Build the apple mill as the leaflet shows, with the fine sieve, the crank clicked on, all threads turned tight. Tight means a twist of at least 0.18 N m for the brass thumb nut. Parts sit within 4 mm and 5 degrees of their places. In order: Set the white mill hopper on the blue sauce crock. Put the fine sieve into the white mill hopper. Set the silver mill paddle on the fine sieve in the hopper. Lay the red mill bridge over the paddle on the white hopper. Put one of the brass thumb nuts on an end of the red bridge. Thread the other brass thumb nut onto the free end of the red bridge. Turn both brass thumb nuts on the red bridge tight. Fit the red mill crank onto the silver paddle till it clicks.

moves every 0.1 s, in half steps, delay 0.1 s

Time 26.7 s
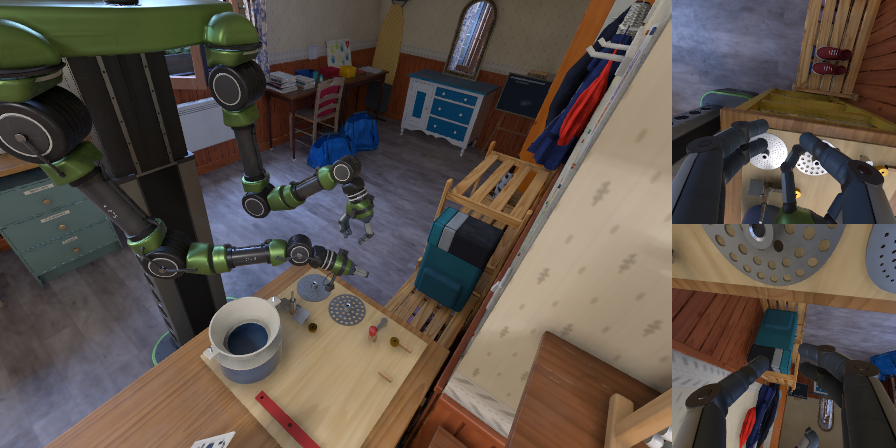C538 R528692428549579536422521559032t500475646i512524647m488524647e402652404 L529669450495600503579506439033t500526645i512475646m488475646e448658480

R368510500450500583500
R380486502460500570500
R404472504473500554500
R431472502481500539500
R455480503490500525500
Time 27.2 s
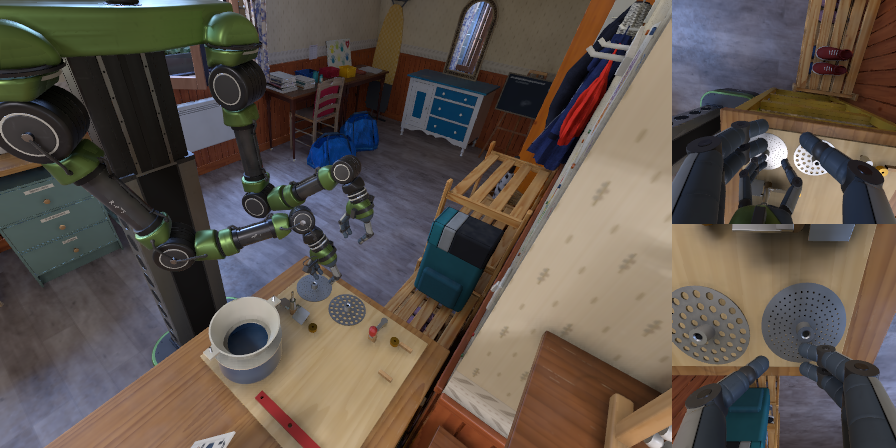C538 R503694427502600508417497556032t500475646i512524647m488524647e405650409 L529669450495600503579506439033t500526645i512475646m488475646e448658480

hold
R492494501
R496496499500500502500
R498498500
hold
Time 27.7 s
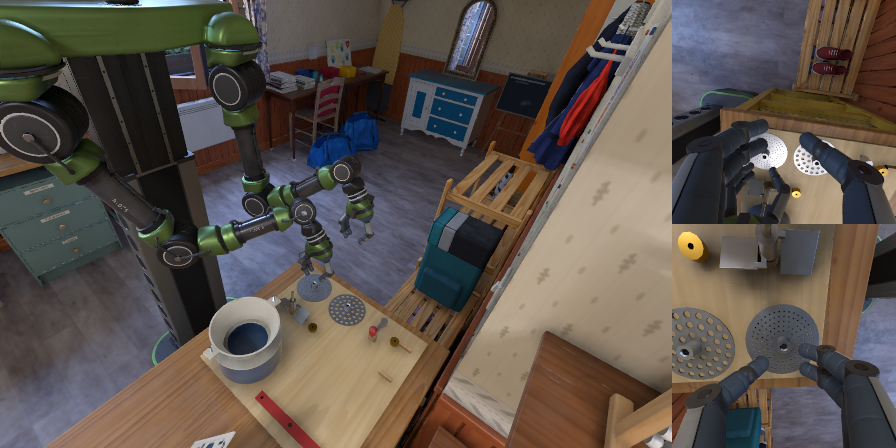C538 R499692427494600504418492556032t500475646i512524647m488524647e406649410 L529669449495600503579506439033t500526645i512475646m488475646e448658480

R498502500
R498518502
R498536502
R498552502
R498556502
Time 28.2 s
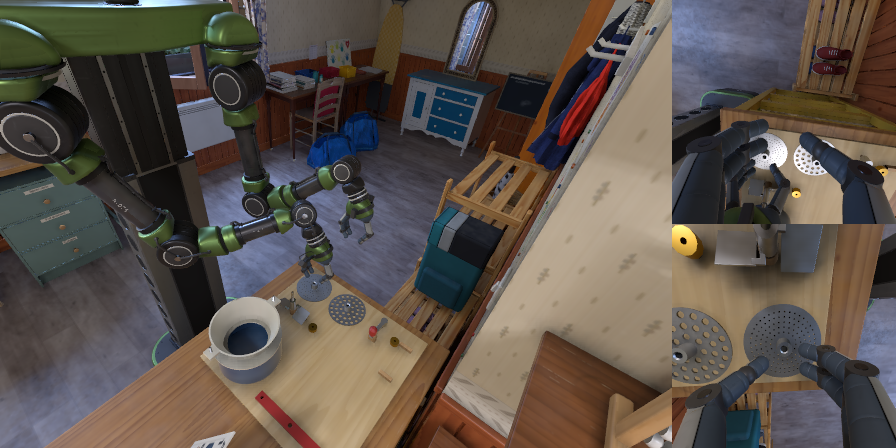C538 R499697428493600504418492556032t500475646i512524647m488524647e406650410 L529669450495600503579506439033t500526645i512475646m488475646e448658480

R496550501
R496538501
R498522500
R498510500
hold
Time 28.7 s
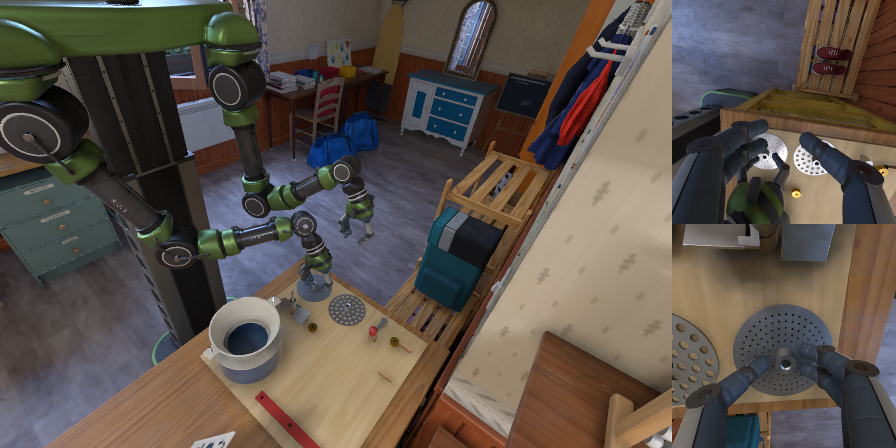C538 R499705428493600504418492556032t500475646i512524647m488524647e405650410 L529669450495600503579506439033t500526645i512475646m488475646e448658480

hold
hold
hold
hold
R497498495
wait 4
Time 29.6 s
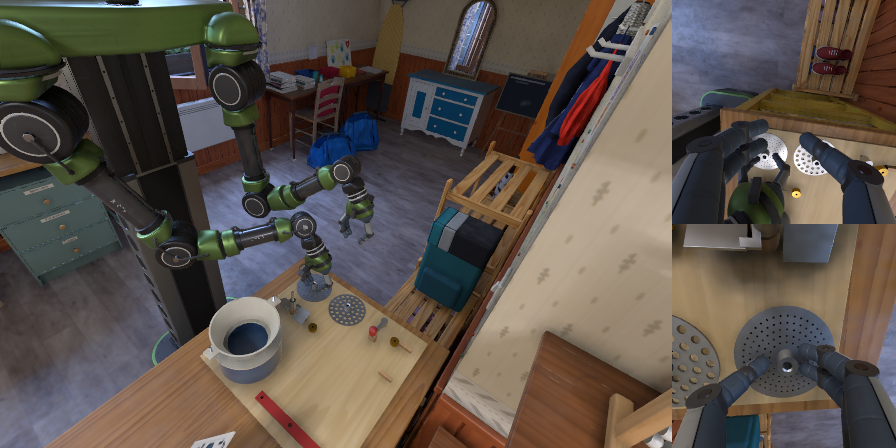C538 R499705427493600504418492556032t500475646i512524647m488524647e405650410 L529669450495600503579506439033t500526645i512475646m488475646e448658480

R498498502
R497498504
hold
hold
R498498502
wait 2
Rt500505500i500495500m500495500
hold
Rt500505500i500495500m500495500
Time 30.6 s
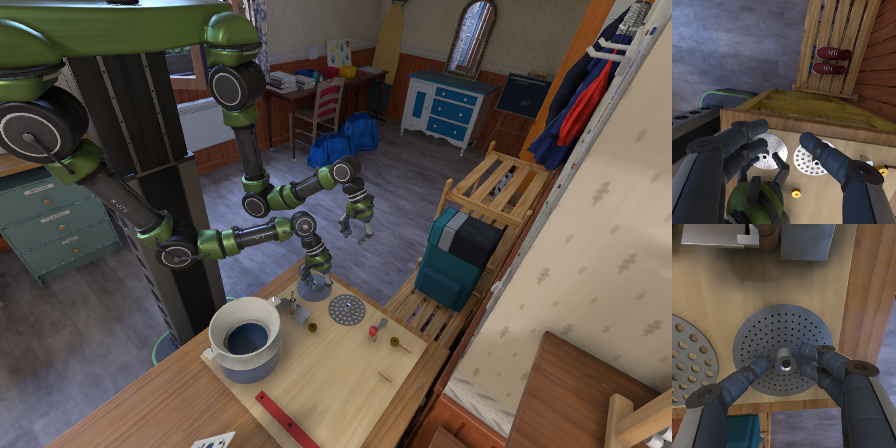C538 R499705428493600504418492556028t500477646i512522647m488522647e405650410 L529669450495600503579506439033t500526645i512475646m488475646e448658480

Rt500505500i500495500m500495500
Rt500505500i500495500m500495500
Rt500502499i500498499m500498499
Rt500510496i500492497m500492497
Rt500518492i500486495m500486495
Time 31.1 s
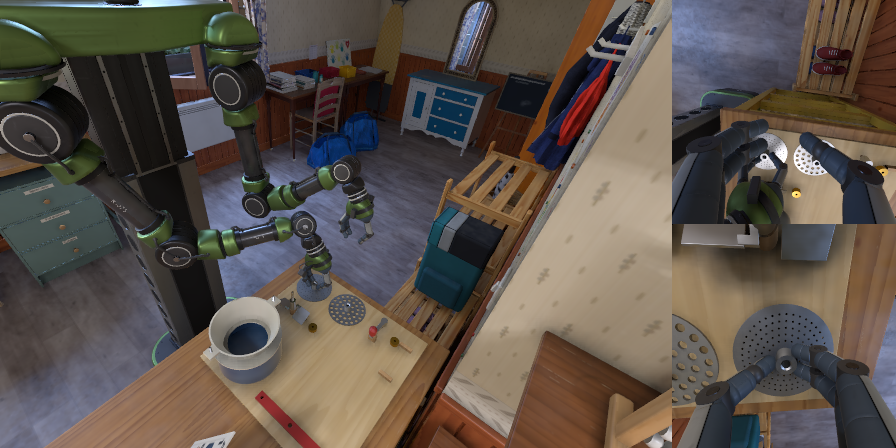C538 R499705428493600504418492556016t500483645i512516646m488516646e405650410 L529669450495600503579506439033t500526645i512475646m488475646e448658480

Rt500523489i500482493m500482493
R498494500t500522489i500481493m500482493
R498476500i500482492
R496450499t500520490m500483493
R495410495t500519491i500483493m500484493
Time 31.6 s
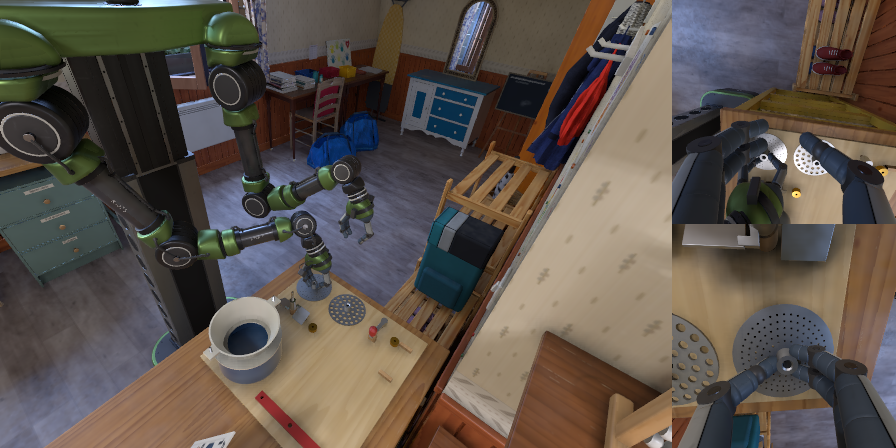C538 R499703428493600504418492556010t500487644i512514646m488514646e405650410 L529669449495600503579506439033t500526645i512475646m488475646e448658480

R490376488i500484493
R484352477
R472344463500502500500t500518492m500485494
R455352440500504500500
R441368419500506502500t500517492
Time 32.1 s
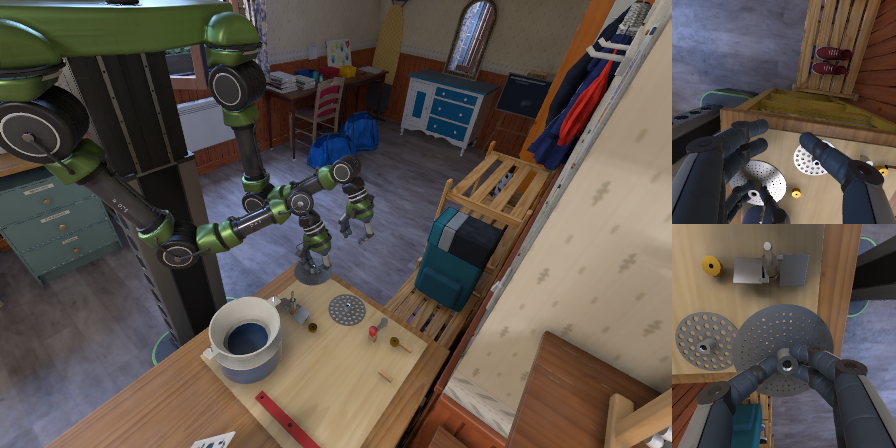C538 R496676424494600505418493557010t500486644i512514646m488514646e407649409 L529669450495600503579506439033t500526645i512475646m488475646e448658480

R424400396500508502500i500485494
R415428378500510502500
R407454365500514502500
R404468360500518502500
R402478362500520502500
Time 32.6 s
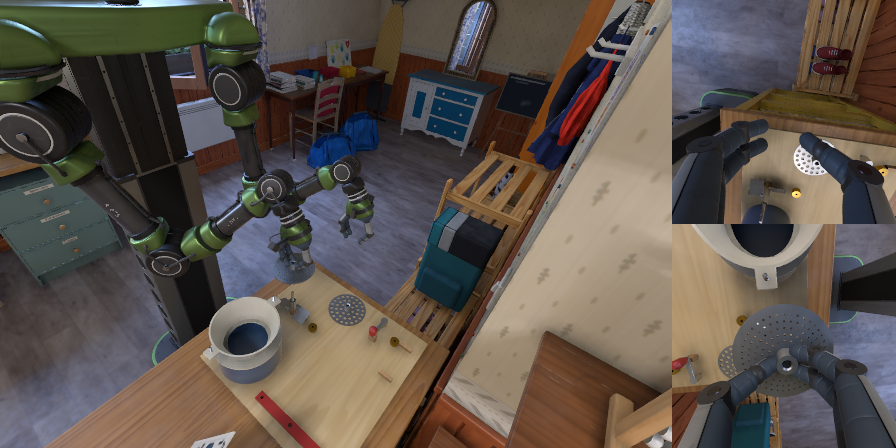C538 R480658400495600505422492562010t500486644i512514646m488514646e399653401 L529669449495600503579506439033t500526645i512475646m488475646e448658480

R405486364498522502500
R412502374498522502500
R420518385498520502500
R434544408500518502500
R450564433500514500500
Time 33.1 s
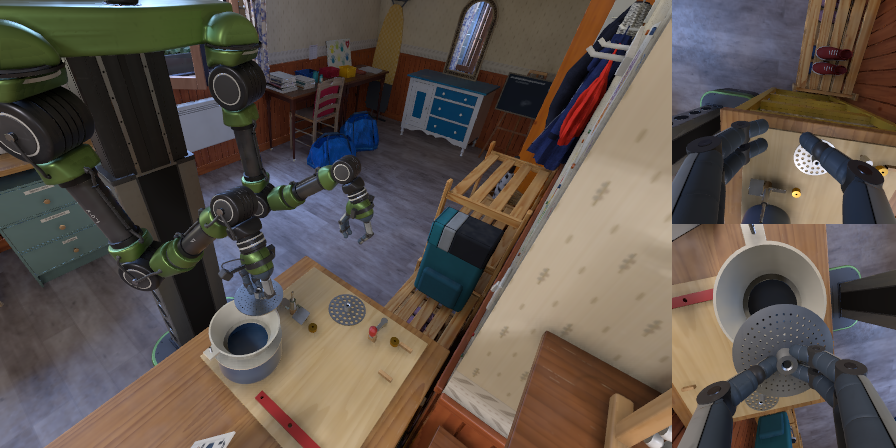C538 R462657374495600506433492573010t500486644i512514646m488514646e387657394 L529669449495600503579506439033t500526645i512475646m488475646e448658480

R470578462
R485578483498504500500
R495566495
R498550500t500516493
R498530500
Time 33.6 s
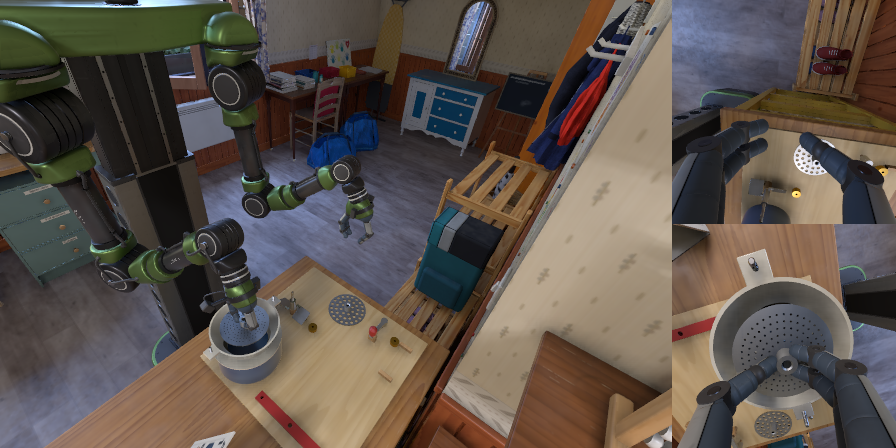C538 R457672367495600506436492577010t500486644i512514646m488514646e376658396 L529669449495600503579506439033t500526645i512475646m488475646e448658480

hold
hold
hold
hold
R498508502502500502500
R500518502503500505500
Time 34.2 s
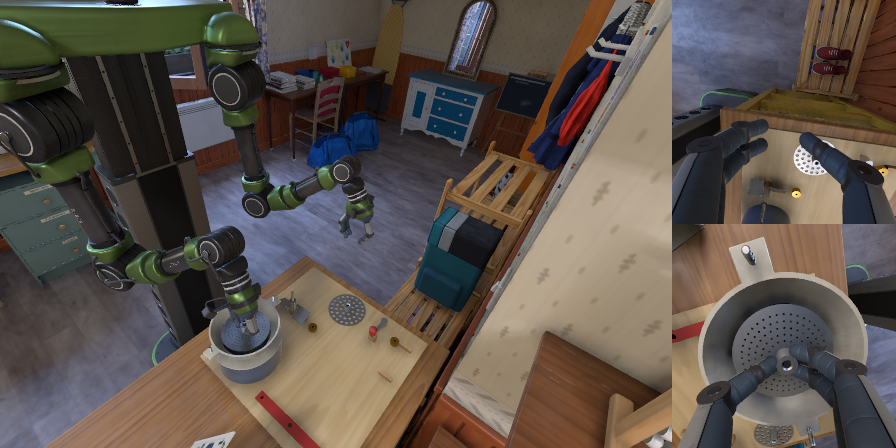C538 R457675367495600506436492577010t500486644i512514646m488514646e375658396 L529669449495600503579506439033t500526645i512475646m488475646e448658480

R500530502
R500534502
R498538502502500500500
R498536502
R496532499
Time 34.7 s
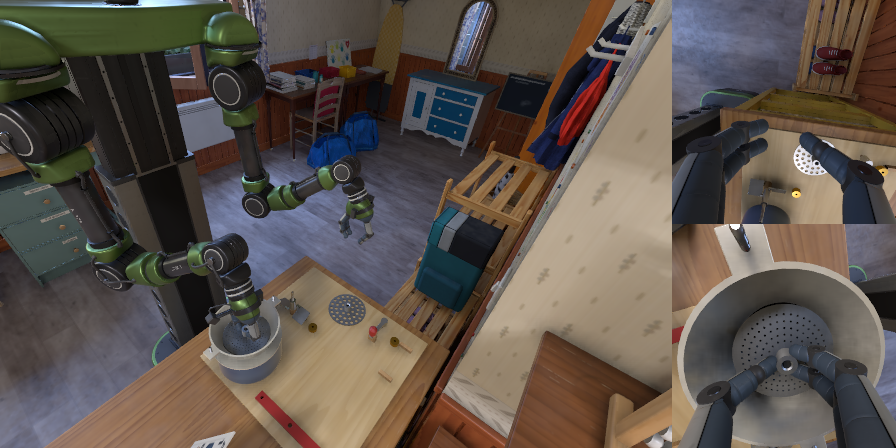C538 R457682367493599508437489577010t500486644i512514646m488514646e373658397 L529669449495600503579506439033t500526645i512475646m488475646e448658480

R498526500
hold
hold
hold
R498500502
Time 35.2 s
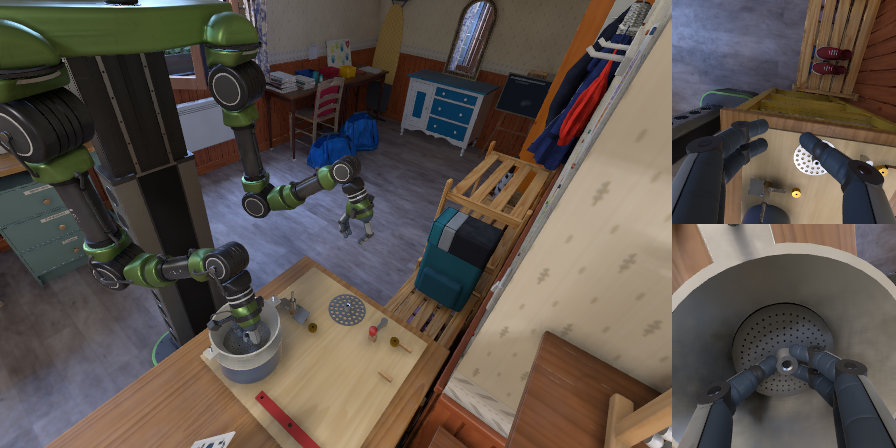C538 R457686367493599508437489577010t500486644i512514646m488514646e372659397 L529669449495600503579506439033t500526645i512475646m488475646e448658480

hold
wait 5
R498502500t500508497i500492497m500492497 L486502487500504500500t500498500i500501500m500501500
R498502500500502500500t500499500i500499500m500499500 L470504473500510500500t500491498i500506499m500506499
Rt500498500i500501500m500501500 L446510446500522502500t500497500i500502500m500502500
R496498501t500498500i500503500m500503500 L426512425502530502500t500490497i500508498m500508498
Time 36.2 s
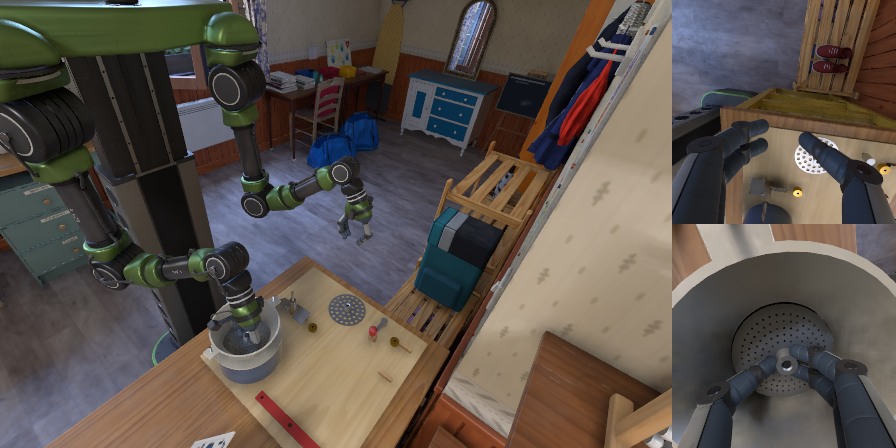C538 R457686367493599508437489577013t500485644i512515646m488514646e372659397 L526670447495600504577506437027t500521645i512477646m488478646e445658480

R496478501500500500500t500497500i500504500m500504500 L408516407502538502500t500504501i500498501m500498501
R494450497t500493500i500508500m500508500 L398518398502544502500
R487410482498504500500t500492501 L392520393502548502500t500507502
R472384459498514500500t500494501m500506501 L391520390502550502500
R448388424498526498500 L390520392502550502500
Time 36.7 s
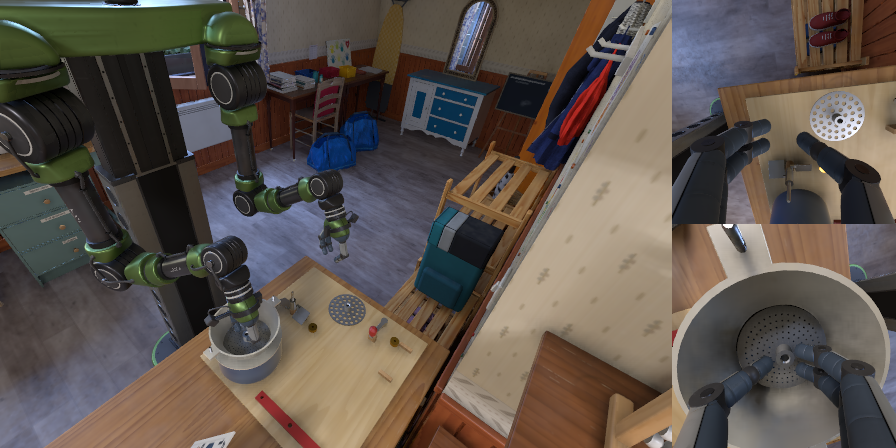C538 R456677365493599508438490578028t500477645i512522646m488522646e376658396 L507673426496600507555508417030t500524645i512477647m488477647e439659482

R427410394498538498500 L392520395502548502500
R410444371496546499500 L403518404502542502500
R402470360496550499500 L417514417502536502500
R400502357494550499500 L439510439502526502500
R405530364494548499500 L458506458500518502500
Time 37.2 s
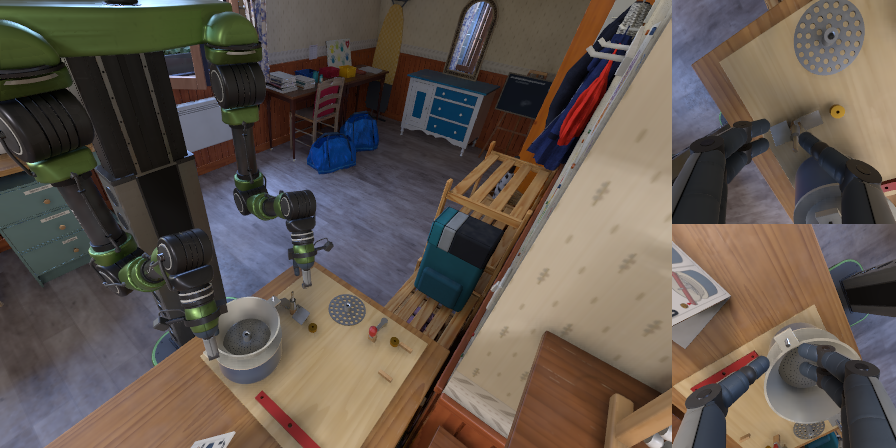C538 R440662341498600508463492593031t500475645i512524646m488524647e378658391 L487677406498599511526511404031t500525646i512477647m488477647e440659481

R421564389494538501500 L475504478
R441586417496528501500
R464586451496516501500
R482570477
R493544495
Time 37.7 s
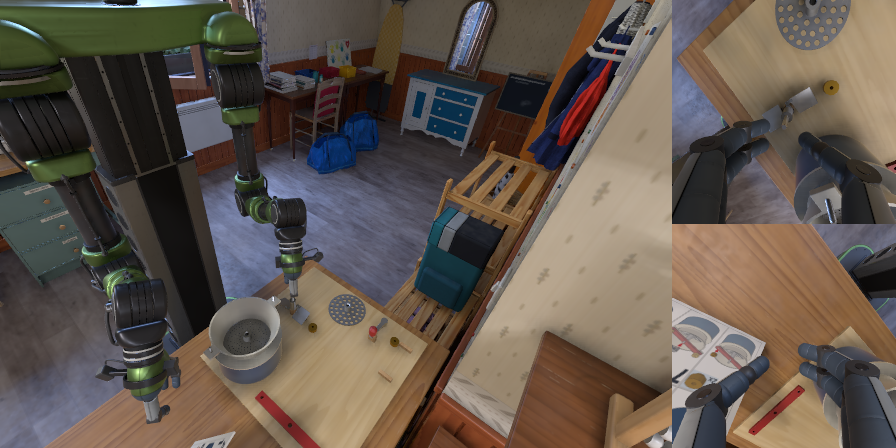C538 R427676321499600506486494599031t500475645i512524646m488524647e372658393 L482678402498599511520511403031t500525646i512477647m488477647e440659480

hold
R500508502
hold
hold
hold
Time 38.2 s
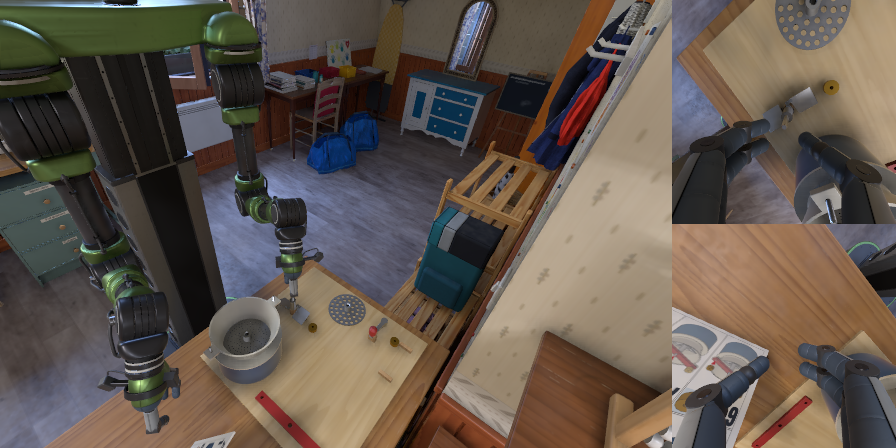C538 R426680321499600505486495599031t500475645i512524646m488524647e371658394 L483678402498599511521511403031t500525646i512477647m488477647e440659480

hold
hold
R500496502
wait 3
L500516502500502500500
L502536502
L502552502
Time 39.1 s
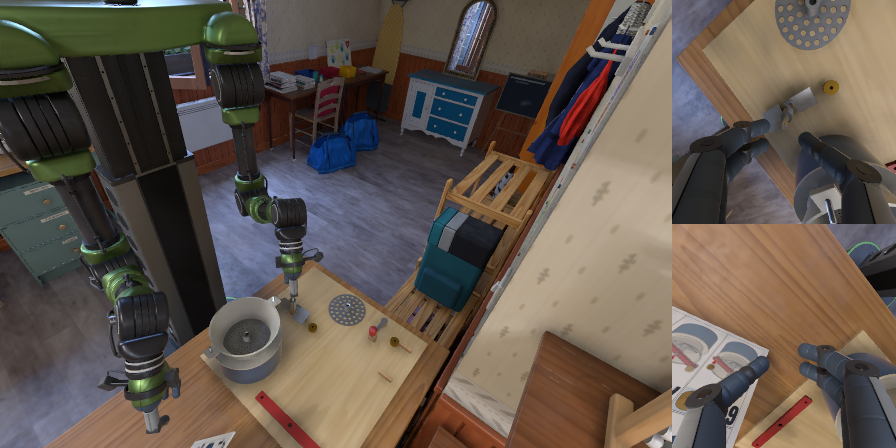C538 R426680321499600505486495599031t500475645i512524646m488524647e372658394 L483680402498599511520511403031t500525646i512477647m488477647e440659481

L500560502
L500560502
L498558502
L500550502500500500500
L498540502
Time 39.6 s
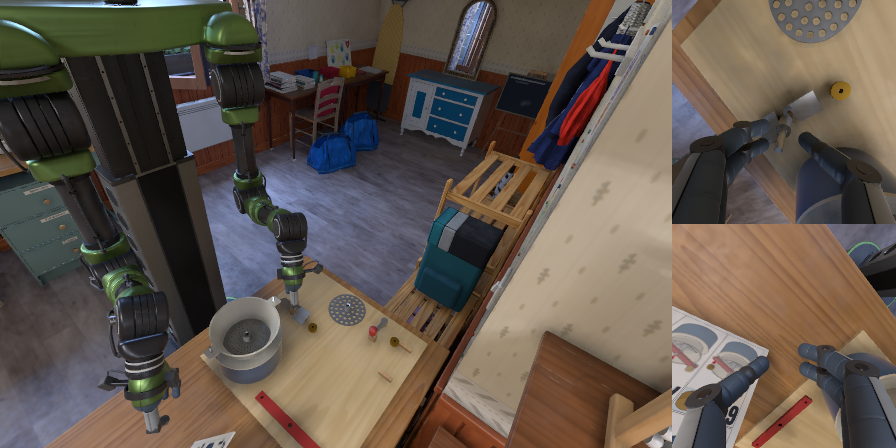C538 R426680321499600505486495599031t500475645i512524646m488524647e372658394 L483692402498599511520511403031t500525646i512477647m488477647e438659484

L500524502
hold
hold
L498500502
hold
hold
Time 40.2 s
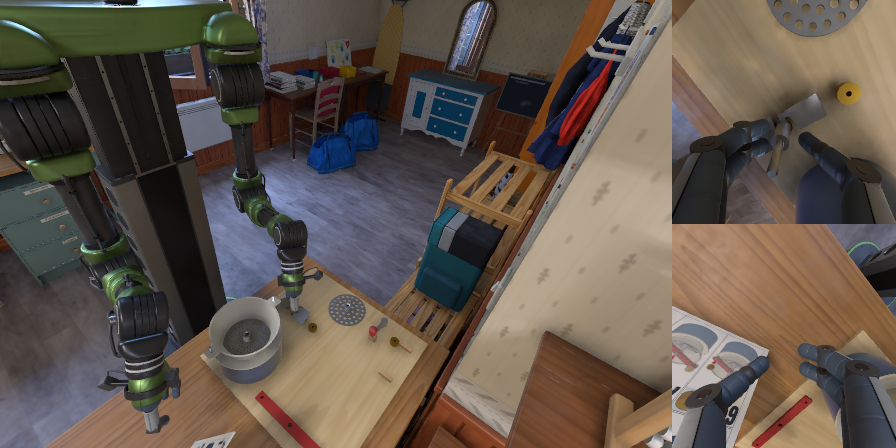C538 R426680321499600505486495599031t500475645i512524646m488524647e372658394 L483696402498599511520511403031t500525646i512477647m488477647e437659485

Lt500491500i500509500m500509500
L500498502t500497499i500503499m500503499
Lt500488496i500510497m500510497
Lt500495500i500506500m500506500
Lt500497501i500503501m500503501
Lt500502502i500502501m500502501
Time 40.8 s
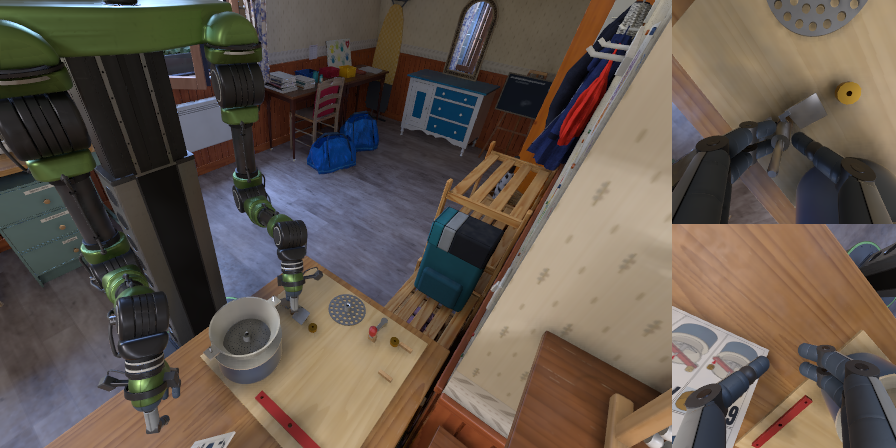C538 R426680321499600505486495599031t500475645i512524646m488524647e372658394 L483696402498599511520511403013t500515644i512485646m488485646e437659485

Lt500497499i500503499m500503499
Lt500486493i500511495m500511495
Lt500477488i500518492m500518492
L498496502t500478488i500518492m500518492
L498476502t500479489i500519492m500518492
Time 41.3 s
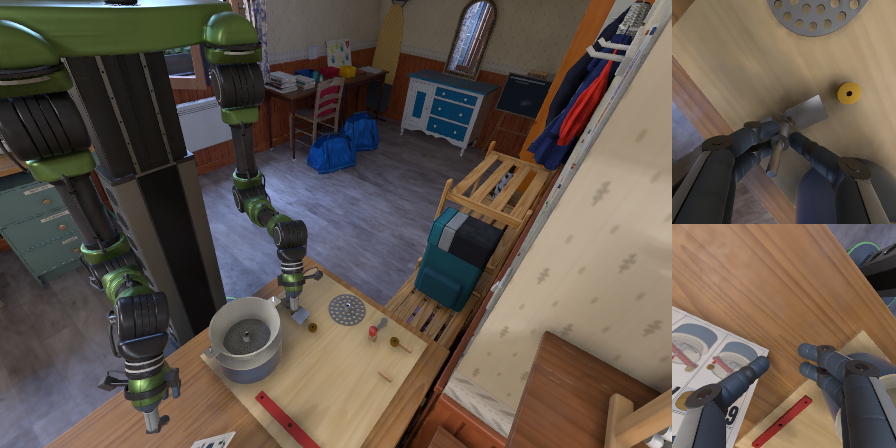C538 R427680321499600505486495599031t500475645i512524646m488524647e372658394 L483696402498599511520511403008t500512643i512487645m488488645e437659485

L498450502
L498410500
L496376497500502500500
L495348493500504500500
L490336488498506500500
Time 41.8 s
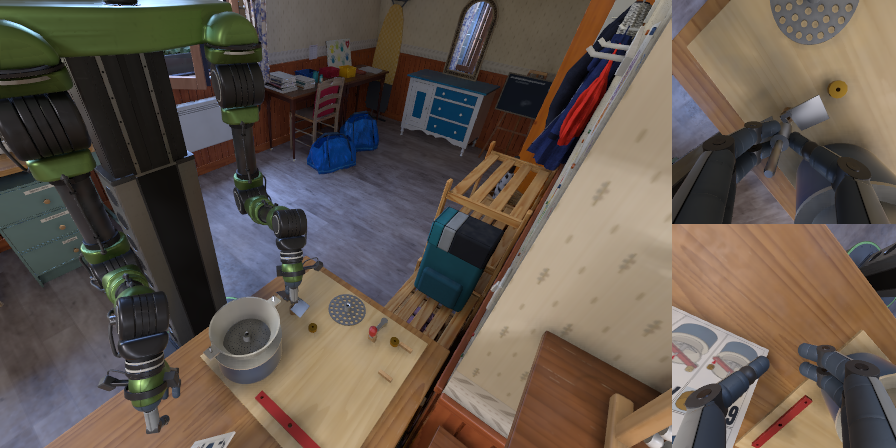C538 R426680321499600505486495599031t500475645i512524646m488524647e372658394 L483681402498599511519511402007t500512643i512488646m488488645e441659479

L479334478492510497500
L467342466489516494500
L451376441489526494500
L435418418495536495500
L422478400504542501500
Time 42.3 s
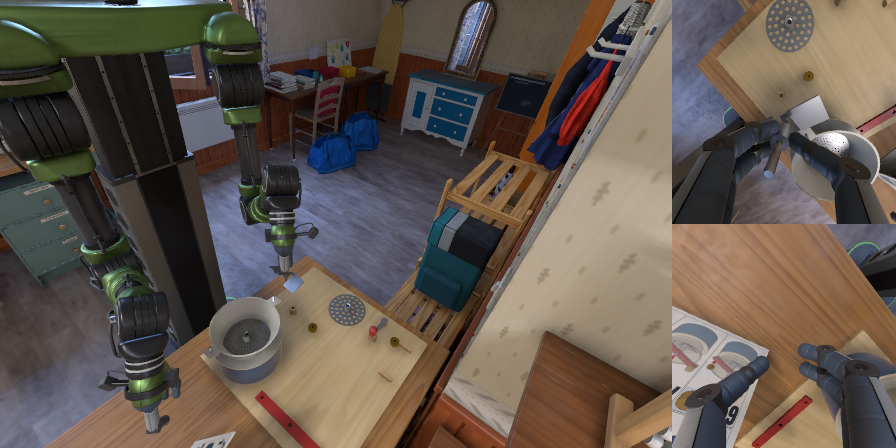C538 R427680321499600505486495599031t500475645i512524646m488524647e371658394 L477649394502600505508504400007t500512643i512488646m488488645e449655460

L417526391510542504500
L422554398512538504500
L430560409510532504500
L445556430506526503500
L458550448502518502500
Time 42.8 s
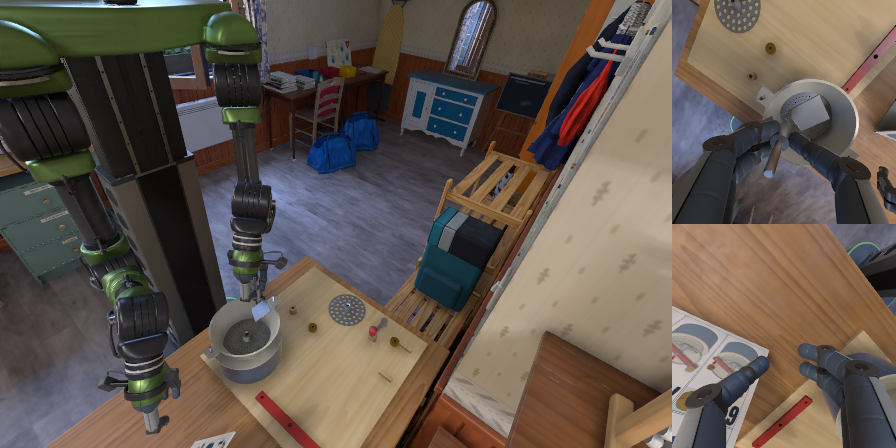C538 R426680321499600505486495599031t500475645i512524646m488524647e371658394 L461655372503599511480512403007t500512643i512488646m488488645e447652448

L475552469
L488556486498506500500
L496554497498502500500t500480490i500519491
L500544502
L499528504
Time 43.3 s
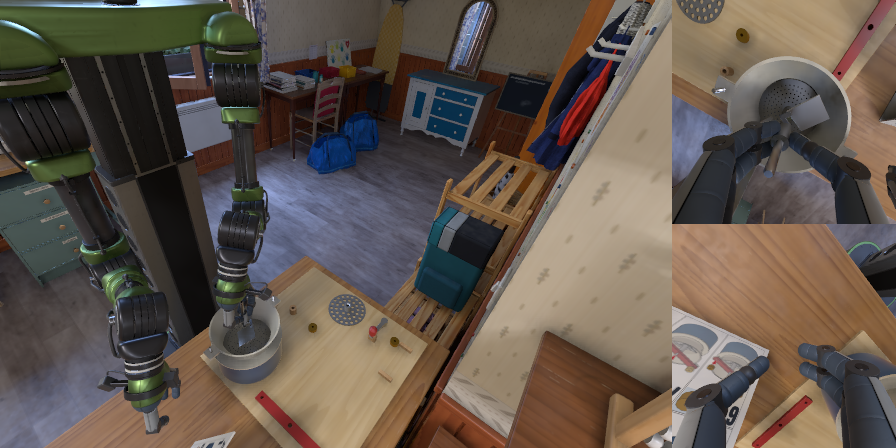C538 R426680321499600505486495599031t500475645i512524646m488524647e371658394 L456666366503599511473512404007t500512643i512488646m488488645e445653451

hold
hold
hold
L500498502
hold
hold
hold
L502498502
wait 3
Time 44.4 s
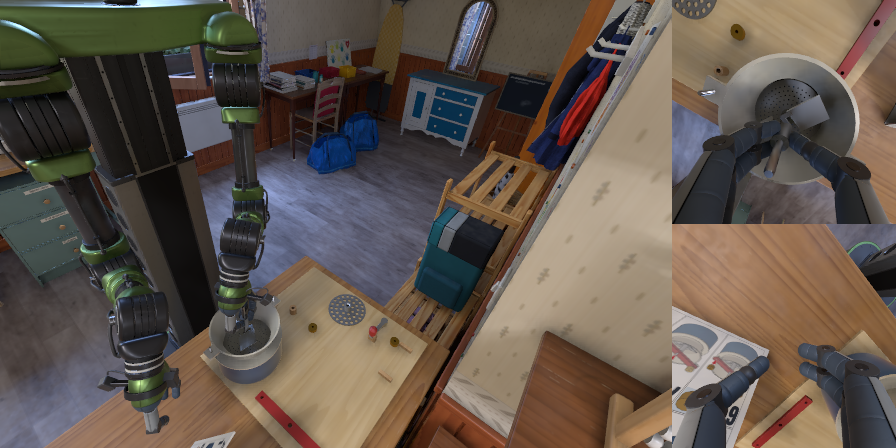C538 R426680321499600505486495599031t500475645i512524646m488524647e371658394 L457669367503599511474511404007t500512643i512488646m488488645e445653452

L499498504
L499502504502500500500
L497506504504500499500
L498510502505500497500
L498512502505500497500
L498514502505500497500t500481491i500520490
L498514502
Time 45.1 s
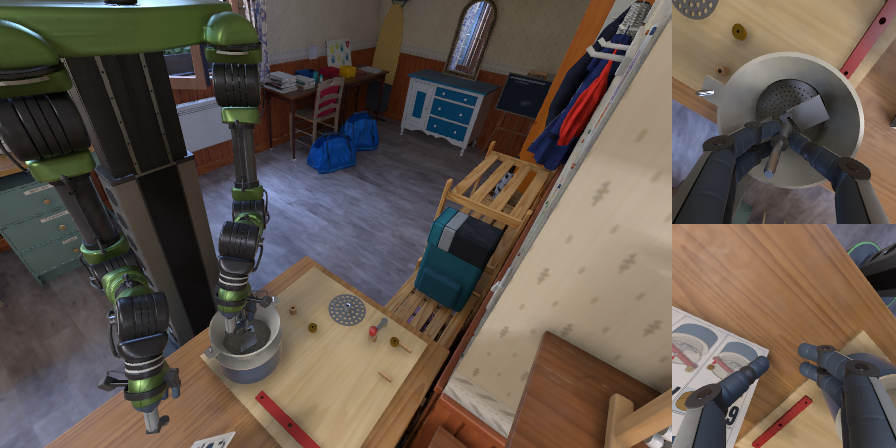C538 R426680321499600505486495599031t500475645i512524646m488524647e371658394 L457671367505599514474515405007t500512643i512488646m488488645e445653451

L498512502
L500512502
L500512502
L500514502
L500514502
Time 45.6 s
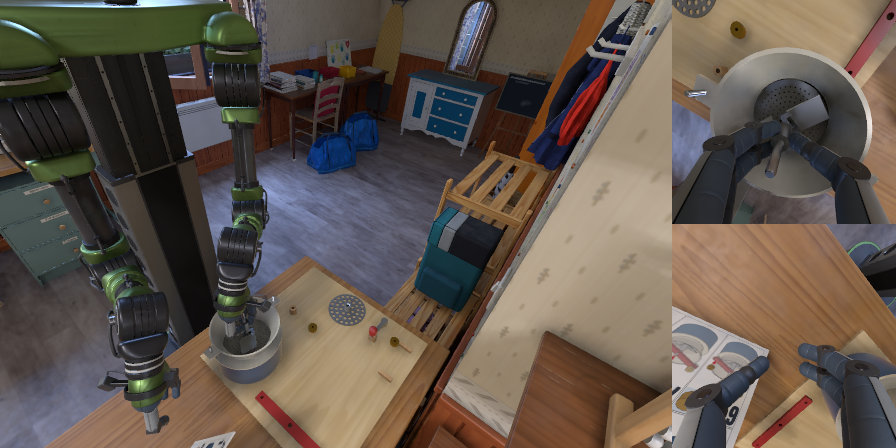C538 R426680321499600505486495599031t500475645i512524646m488524647e371658394 L456674367505599515474516405007t500512643i512488645m488489645e444653452

L499512504
L499512504
L499512504
L500510502
L500506502
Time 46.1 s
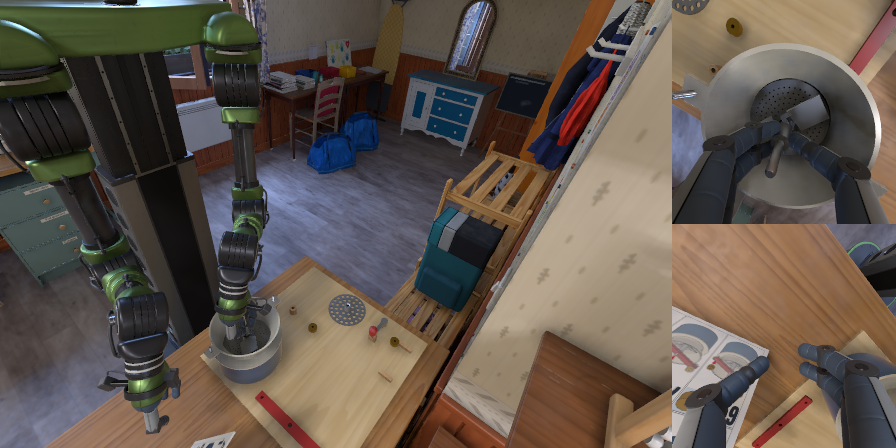C538 R426680321499600505486495599031t500475645i512524646m488524647e371658394 L456677367505599515474516405007t500512643i512488645m488489645e444654453

hold
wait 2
Rt500496502i500504502m500504501
Rt500483504i500517504m500516503
Rt500467504i500534504m500533503
Rt500457500i500542500m500539501
